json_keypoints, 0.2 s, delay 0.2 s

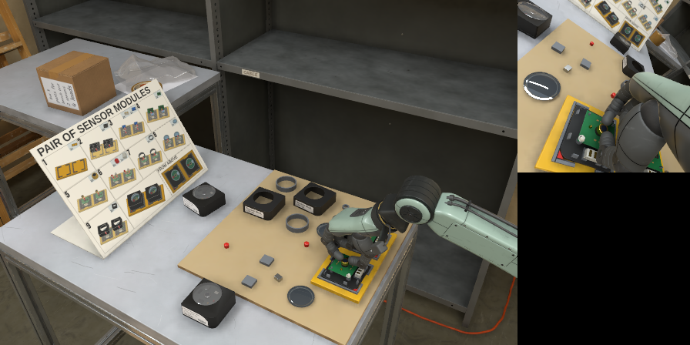R 524 -77 41, 1 0 -100, 92 -40 1, 1, tips 16 41 129, 24 69 131, 8 54 76, -14 52 68. Base. Camera 416 696 829, 30 -76 -58, -94 -34 -3
{"arm": {"points": [522.9, -76.4, 160.7, 514.2, -72.5, 40.6, 533.7, -81.1, 40.8], "thumb": [15.7, 41.0, 128.5], "index": [24.4, 68.9, 130.5], "middle": [8.1, 54.0, 75.5], "ring": [-13.6, 52.0, 67.7]}, "base": [0.0, 0.0, 0.000]}

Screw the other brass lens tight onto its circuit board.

{"arm": {"points": [523.8, -75.3, 155.6, 514.4, -72.2, 35.6, 532.9, -79.8, 35.6], "thumb": [16.8, 43.0, 127.6], "index": [24.4, 66.8, 129.5], "middle": [8.2, 53.6, 75.7], "ring": [-13.6, 52.1, 67.7]}}
